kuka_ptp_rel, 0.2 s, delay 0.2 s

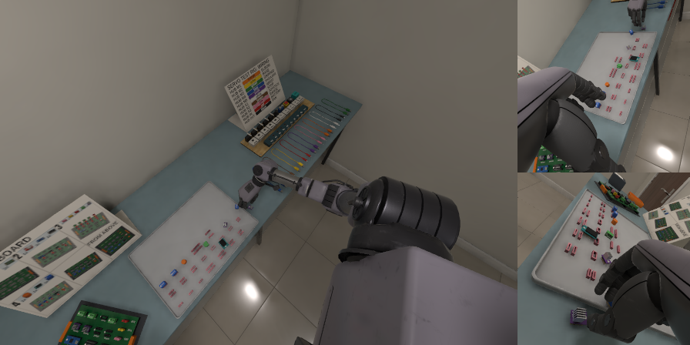R joints -3 28 81 74 -69 -82, 378 -335 52, 4 14 -99, 42 90 14, 25, tips 15 27 125, 22 67 125, 5 67 125, -11 40 66, -27 38 60. L joints 4 47 139 74 -100 -6, 346 279 370, -23 8 -97, -55 81 20, 96, tips 15 12 123, 26 -105 124, 5 -106 125, -16 -106 122, -40 -102 103. Torso joints 660. Base. Head -64 60. Camera 189 -60 936, 22 -45 -87, -90 -44 0

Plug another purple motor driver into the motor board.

R: PTP_REL {A1 0.14, A2 -0.10, A3 -0.10, A4 -0.11, A5 -0.05, A6 0.00}
R: GRIP(24.6)
